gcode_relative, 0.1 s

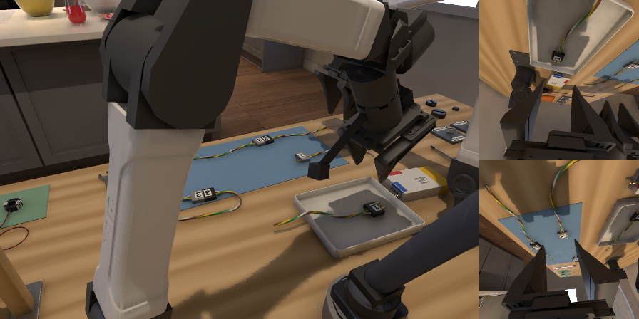R 377 -246 104, 1 45 -89, -100 -1 -1, 54. L 164 -135 118, 6 -54 -84, 100 5 4, 52. Camera -141 242 425, 76 -33 -56, -40 -92 0

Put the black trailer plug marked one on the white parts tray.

M2
